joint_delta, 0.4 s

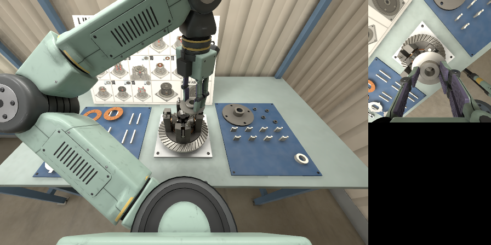R joints -62 111 51 117 51 110 -25, 539 -27 205, 0 -1 -100, -72 -70 1, 45. Torso joints 589. Base. Head 0 50. Camera 233 0 458, 64 0 -77, 0 -100 0

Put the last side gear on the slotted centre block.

R445486537521534474562490
